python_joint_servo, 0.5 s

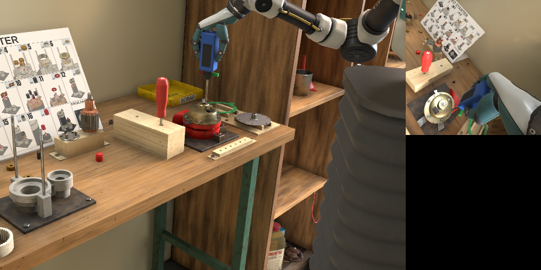R joints 4 48 118 34 -79 32, 458 -405 220, 2 3 -100, 98 -20 1, 36, tips 17 21 124, 22 72 125, 4 72 125, -13 69 121, -28 69 109. Torso joints 452. Base. Camera 351 975 557, 7 -92 -38, -99 -11 7
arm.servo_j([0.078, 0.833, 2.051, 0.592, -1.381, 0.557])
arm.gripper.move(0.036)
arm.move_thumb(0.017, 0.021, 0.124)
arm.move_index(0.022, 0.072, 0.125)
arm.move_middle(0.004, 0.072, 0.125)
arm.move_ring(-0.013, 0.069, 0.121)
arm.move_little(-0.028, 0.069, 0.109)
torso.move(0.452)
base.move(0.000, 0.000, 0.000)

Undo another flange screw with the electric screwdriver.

arm.servo_j([0.253, 0.632, 1.938, 0.477, -1.492, 0.402])
arm.gripper.move(0.021)
arm.move_thumb(0.018, 0.054, 0.113)
arm.move_index(0.020, 0.053, 0.120)
arm.move_middle(0.004, 0.063, 0.122)
arm.move_ring(-0.012, 0.065, 0.121)
